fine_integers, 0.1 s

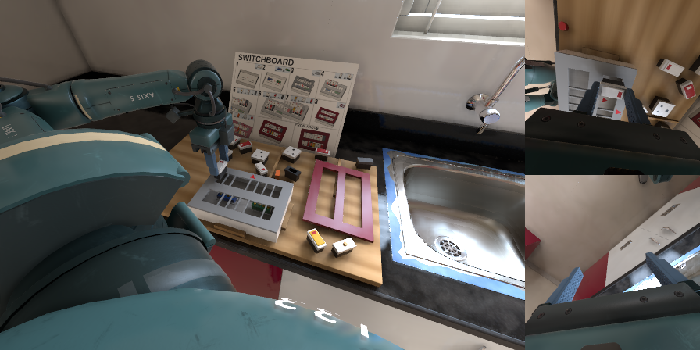R 390 -546 301, 0 0 -100, 0 100 0, 110. L 286 444 111, 0 0 -100, 89 45 0, 44. Base. Head 47 43. Camera 85 61 468, 49 54 -69, 74 -68 0
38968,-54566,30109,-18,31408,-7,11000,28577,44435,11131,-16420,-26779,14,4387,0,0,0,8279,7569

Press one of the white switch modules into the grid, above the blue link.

38972,-54567,30061,-19,31411,-4,11000,28567,44322,11085,-16274,-26879,15,3336,-6,5,0,8252,7563
